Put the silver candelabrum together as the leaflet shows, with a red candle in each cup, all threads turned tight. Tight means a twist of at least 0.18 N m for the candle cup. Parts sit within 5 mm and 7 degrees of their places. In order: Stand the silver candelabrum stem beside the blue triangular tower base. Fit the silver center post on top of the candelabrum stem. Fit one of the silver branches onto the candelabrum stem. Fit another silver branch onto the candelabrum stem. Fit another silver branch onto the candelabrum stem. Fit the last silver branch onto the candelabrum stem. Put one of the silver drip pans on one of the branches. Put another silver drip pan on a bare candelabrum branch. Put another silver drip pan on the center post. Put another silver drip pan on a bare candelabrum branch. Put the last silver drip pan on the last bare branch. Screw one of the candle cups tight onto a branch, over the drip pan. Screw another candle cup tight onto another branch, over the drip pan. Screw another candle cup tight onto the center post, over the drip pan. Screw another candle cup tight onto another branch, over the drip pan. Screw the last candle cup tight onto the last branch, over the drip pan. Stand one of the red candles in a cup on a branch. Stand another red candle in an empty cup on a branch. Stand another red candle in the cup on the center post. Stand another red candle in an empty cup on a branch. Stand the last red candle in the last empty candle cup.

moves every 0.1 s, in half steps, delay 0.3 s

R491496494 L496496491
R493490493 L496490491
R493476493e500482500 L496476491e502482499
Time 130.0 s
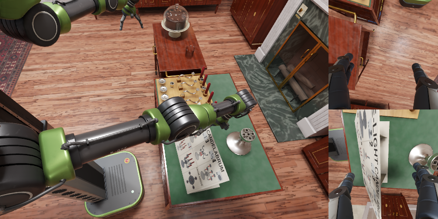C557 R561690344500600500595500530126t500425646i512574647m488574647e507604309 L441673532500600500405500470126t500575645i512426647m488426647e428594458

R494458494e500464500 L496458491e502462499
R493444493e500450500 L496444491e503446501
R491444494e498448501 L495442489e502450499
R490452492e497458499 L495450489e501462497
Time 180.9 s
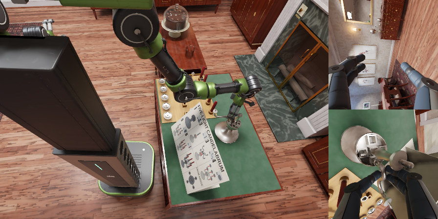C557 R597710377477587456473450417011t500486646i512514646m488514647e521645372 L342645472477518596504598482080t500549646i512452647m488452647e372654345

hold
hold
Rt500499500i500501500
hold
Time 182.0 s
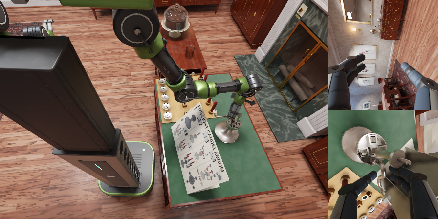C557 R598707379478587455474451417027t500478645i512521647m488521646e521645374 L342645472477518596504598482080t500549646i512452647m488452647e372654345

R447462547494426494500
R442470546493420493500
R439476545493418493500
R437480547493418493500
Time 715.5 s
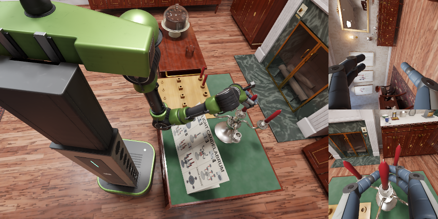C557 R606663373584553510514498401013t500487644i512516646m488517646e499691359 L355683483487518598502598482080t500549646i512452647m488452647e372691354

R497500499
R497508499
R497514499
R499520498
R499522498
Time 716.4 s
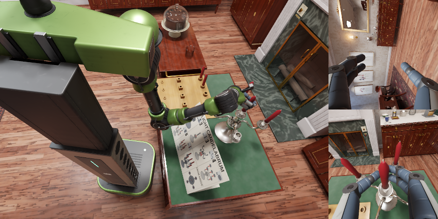C557 R606667373584553510514498401013t500486644i512515646m488517646e496692360 L355683483487518598502598482080t500549646i512452647m488452647e372691354

Rt500498500i500502500m500502500
Rt500497500i500503500m500503500
Rt500497500i500504500m500504500
Rt500493500i500506500m500506500
Rt500493500m500503500
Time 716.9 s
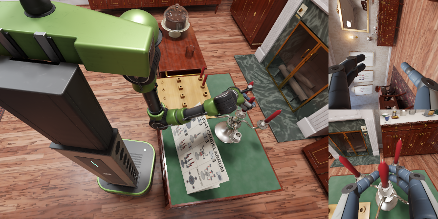C557 R606669373584553510514498401018t500484645i512517646m488519646e495692360 L355683483487518598502598482080t500549646i512452647m488452647e372691354

Rm500502500
hold
Rt500499501i500501501
hold
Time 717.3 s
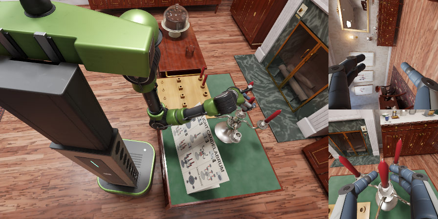C557 R606669373584553510514498401030t500477645i512523646m488523646e495692360 L355683483487518598502598482080t500549646i512452647m488452647e372691354

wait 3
R479486497
R458478499t500497500i500503500m500503500
R438484519
R429502545500502500500
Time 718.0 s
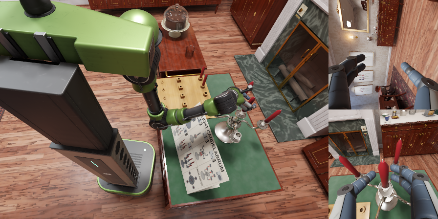C557 R605668373584553510514498401032t500475646i512524647m488524646e494692360 L355683483487518598502598482080t500549646i512452647m488452647e372691354

R433526576499504498500
R440546598
R448560609502506499500
R451566614502506499500
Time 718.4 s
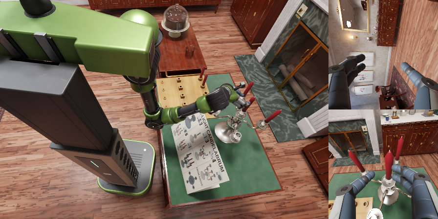C557 R595668379585553509512498401038t500472646i512527647m488527646e485693362 L355683482487518598502598482080t500549646i512452647m488452647e372691354

R454570615502506499500
R454570615502504499500
R454570615502504499500
R454570615501504497500
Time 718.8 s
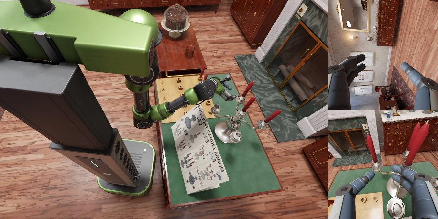C557 R587678397585552506508498400038t500472646i512527647m488527646e469693360 L355683483487518597502598482080t500549646i512452647m488452647e372691354

R455570616502504496500
R455570616503504498500
R455568616503504498500
R455568616502504499500
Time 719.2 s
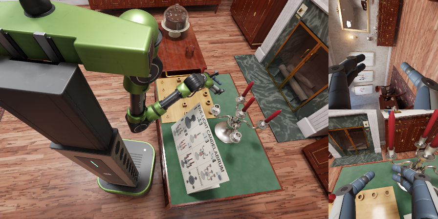C557 R580690416586551503505498400038t500472646i512527647m488527646e465692354 L355683483487518597502598482080t500549646i512452647m488452647e372691354

R455568616502504499500
R455568616502504499500
R455568616502504499500
R456570614502504499500
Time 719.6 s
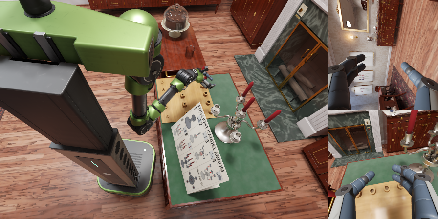C557 R573702436586551501502498400038t500472646i512527647m488527646e471693354 L355683483487518597502598482080t500549646i512452647m488452647e372691354

R458568610502504499500
R463566607502504499500
R477562592
R494558574503502501500
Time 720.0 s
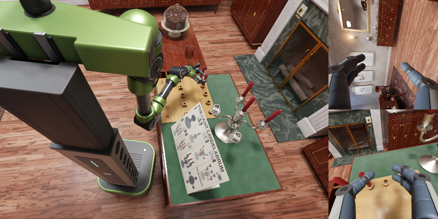C557 R566714455587550498499499400038t500472646i512527647m488527646e478694362 L355683483487518597502598482080t500549646i512452647m488452647e372691354

R513546544
R524532522
R522520504
R513508498500500500500
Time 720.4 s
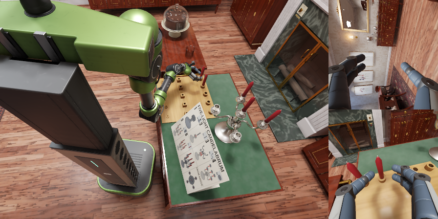C557 R564723468587549497497500400038t500472646i512527647m488527646e482693372 L355683483487518597502598482080t500549646i512452647m488452647e372691353

hold
hold
hold
hold
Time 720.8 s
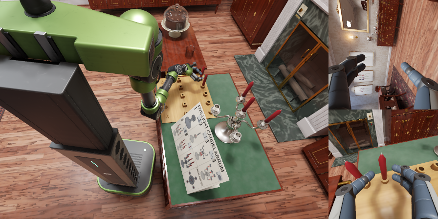C557 R567726469587550497497500400038t500472646i512527647m488527646e484693374 L355683483487518598502598482080t500549646i512452647m488452647e372691353

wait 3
R512504499
R524508501501500502500
R538516499
R542520498
R537520497
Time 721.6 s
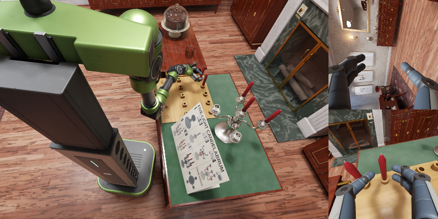C557 R568727469587550497497500400038t500472646i512527647m488527646e484693375 L355683483487518598502598482080t500549646i512452647m488452647e372691353

R528514496t500505500i500495500m500496500
R518508498t500506500i500494500
R511504498t500506500i500494500m500495500
R506502498t500506500i500494500m500495501
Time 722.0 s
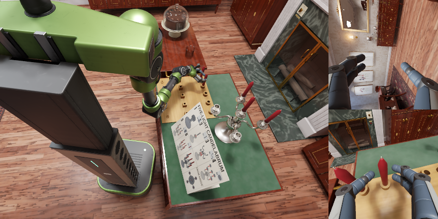C557 R575730469586550497497500400036t500473646i512526647m488526646e486692377 L355683483487518597502598482080t500549646i512452647m488452647e372691353

Rt500506500i500494500m500496501
Rt500506500i500494500m500495500
Rt500506500i500494500m500494500
Rt500506500i500494500m500494500
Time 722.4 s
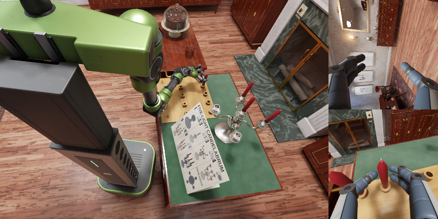C557 R576731469586550497497500400022t500481646i512519647m488520647e487692378 L355683483487518598502598482080t500549646i512452647m488452647e372691353

Rt500502499i500498499m500498499
Rt500508496i500494497m500494497
Rt500514493i500489495m500489495
Rt500518491i500486494m500486494
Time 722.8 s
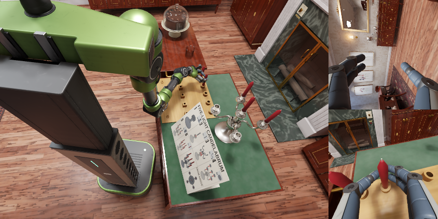C557 R576731469586550497497500400015t500484647i512515648m488517648e487692378 L355683483487518597502598482080t500549646i512452647m488452647e372691353

hold
Rt500516493
hold
R499486498
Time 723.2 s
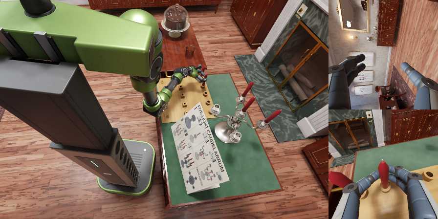C557 R576731469586550497497500400012t500487645i512514646m488517646e487692378 L355683483487518597502598482080t500549646i512452647m488452647e372691353

R499468498
R499442496
R499416491500502500500
R503404469500508500500
R509408434500516500500t500514494i500490496m500485494
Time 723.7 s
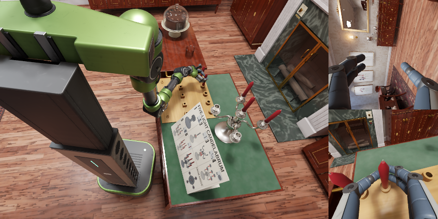C557 R576728469586550497497500400012t500487645i512514646m488517646e486692377 L355683483487518597502598482080t500549646i512452647m488452647e372691353

R514418402500524500500t500512495i500492497m500487495
R518428382500528500500t500510496i500494498m500488496
R519432374500530500500t500512495i500492497m500487495
R519438370500532500500t500514494i500491496m500485494
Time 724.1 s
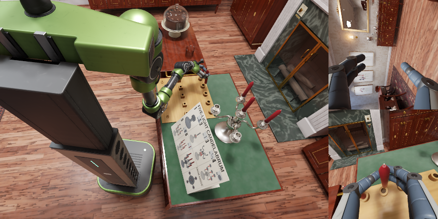C557 R577714463586551493492500400011t500487644i512512646m488517646e485693373 L355683483487518597502598482080t500549646i512452647m488452647e372691353

R519440370500532500500i500490496
R521442369500532500500
R519444367500532500500
R519444367500532500500
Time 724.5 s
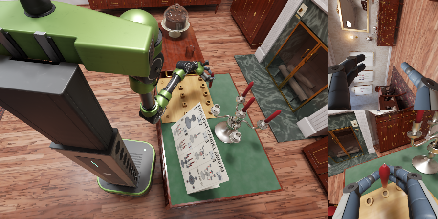C557 R580703442583551479475500403011t500487644i512512646m488517646e481694367 L355683483487518598502598482080t500549646i512452647m488452647e372691353

R519444367500532500500
R519444367500534500500
R519444367500534500500
R519444367500532500500
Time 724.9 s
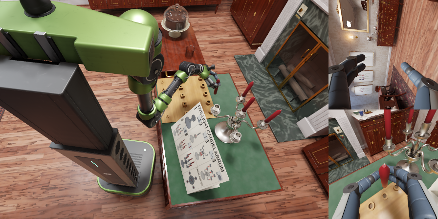C557 R584694421578552465459501409011t500487644i512512646m488517646e479694363 L355683483487518598502598482080t500549646i512452647m488452647e372691354

R521444366499532498500
R521444366500532500500
R521444366500532500500
R519444367502532499500
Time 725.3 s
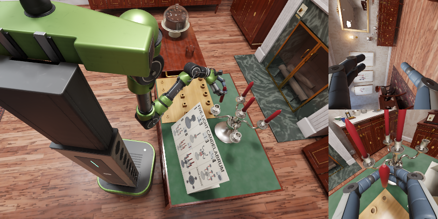C557 R587685399571552452443501418011t500487644i512512646m488517646e478694362 L355683483487518598502598482080t500549646i512452647m488452647e372691354

R519446367500532500500
R521446366499534498500
R522450367500532500500
R522452370500532500500
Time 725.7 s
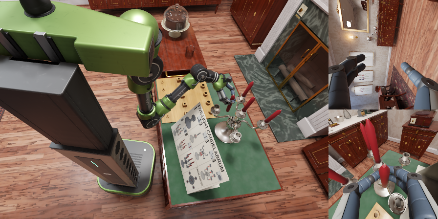C557 R590676377561553441430501429011t500487644i512512646m488517646e481694364 L355683483487518598502598482080t500549646i512452647m488452647e372691354

R518458380500530500500
R516468391500526500500
R513484415500520500500
R507504442499514498500
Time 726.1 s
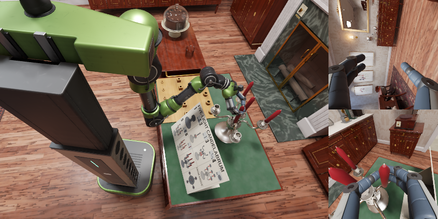C557 R594668355549553431418501443011t500487644i512512646m488517646e489693365 L355683483487518598502598482080t500549646i512452647m488452647e372691354

R502514467t500512495i500492497
Rt500509497i500494498m500488496
hold
hold
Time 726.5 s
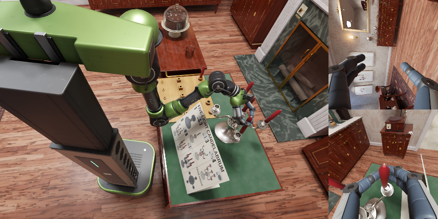C557 R596666342541553426412501452011t500487644i512512646m488517646e492693364 L355683483487518598502598482080t500549646i512452647m488452647e372691354

hold
R499504498504500502500
R497506499506500506500
R497508499508502504500
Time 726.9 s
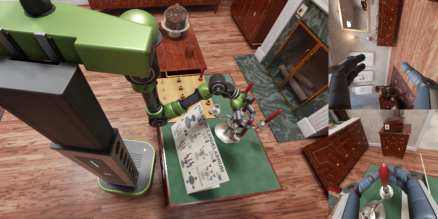C557 R596667340541552425412502453011t500487645i512512646m488517646e491693364 L355683483487518598502598482080t500549646i512452647m488452647e372691354

R497510499508502504500
R497510499
R497508499
R497508499
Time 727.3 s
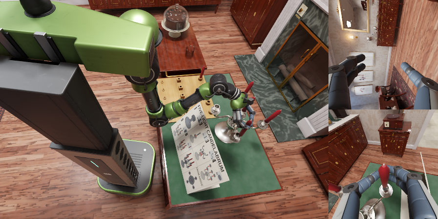C557 R596669341539556427411501453011t500487645i512512646m488517646e492693364 L355683483487518598502598482080t500549646i512452647m488452647e372691354

R499510498
R499510498
R499510498
hold
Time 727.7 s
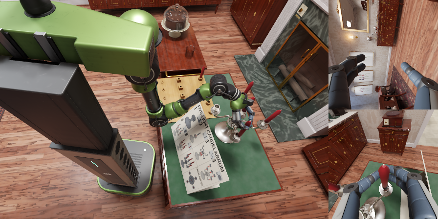C557 R596671341538557428411501454011t500487645i512512646m488517646e492693364 L355683483487518598502598482080t500549646i512452647m488452647e372691354

R497506499
Rt500511496m500486495
Rt500513495i500492497m500485494
Rt500514494i500491497m500484494
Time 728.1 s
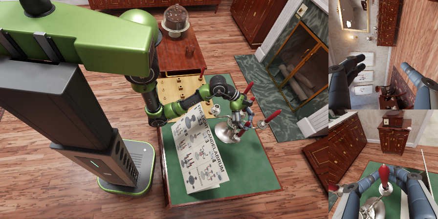C557 R595672341539557427411501454011t500487645i512512646m488517646e491693364 L355683483487518598502598482080t500549646i512452647m488452647e372691354

hold
R499500498i500491496
R499494498
R501490497
R501484497
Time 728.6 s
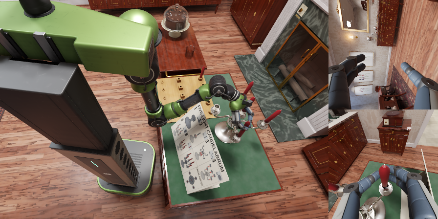C557 R595672341539557427411501454010t500487644i512512646m488517646e491693364 L355683483487518598502598482080t500549646i512452647m488452647e372691354

R499484498t500509497i500495498m500487495
hold
hold
hold
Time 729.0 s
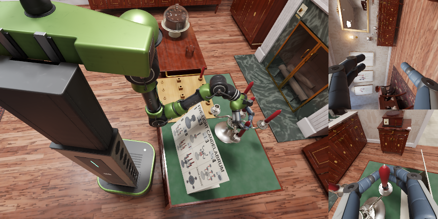C557 R596670341538557428411501454010t500487645i512512646m488517646e492693364 L355683483487518598502598482080t500549646i512452647m488452647e372691354

hold
R503500493508498509500
R505504489517496515500
R505508489517496515500
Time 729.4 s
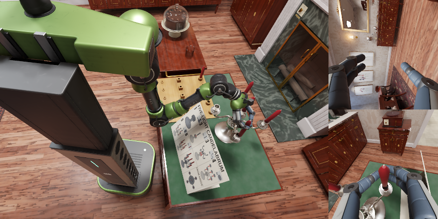C557 R596669341538557428411501454011t500487645i512512646m488517646e493693364 L355683483487518598502598482080t500549646i512452647m488452647e372691354

R503510493
R501510497
R497510499
hold
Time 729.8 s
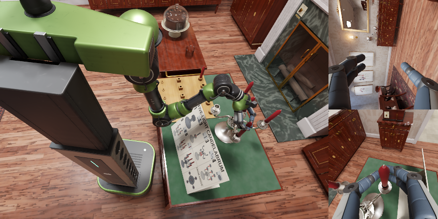C557 R596671340535565433412498452011t500487645i512512646m488517646e497692364 L355683483487518598502598482080t500549646i512452647m488452647e372691354

hold
hold
R499500498
hold
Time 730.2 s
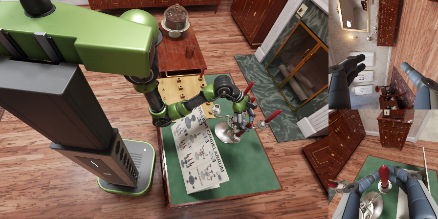C557 R596672340535566433412498452011t500487645i512512646m488517646e497692364 L355683483487518598502598482080t500549646i512452647m488452647e372691354

hold
R497506499
R497514499
R497520499
R499522498
R499520498
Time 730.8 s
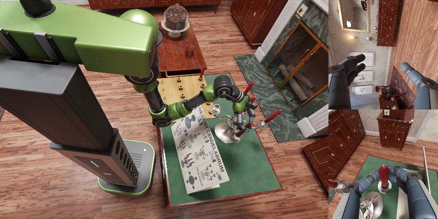C557 R596673340535566433412498452011t500487645i512512646m488517646e496692364 L355683483487518598502598482080t500549646i512452647m488452647e372691354

R499516498t500507498i500497499m500490497
Rt500502499i500499500m500497499
Rt500499500i500501500m500501500
Rt500498500i500502500m500502500
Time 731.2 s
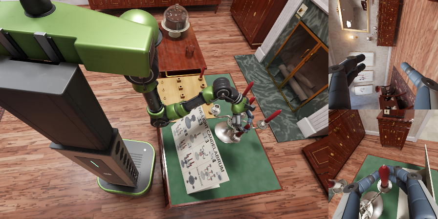C557 R596677340535566433412498452011t500487645i512512646m488517646e493692364 L355683483487518598502598482080t500549646i512452647m488452647e372691354

Rt500497500i500503500m500503500
Rt500496500i500504500m500504500
Rt500491500i500509500m500507500
Rm500504500
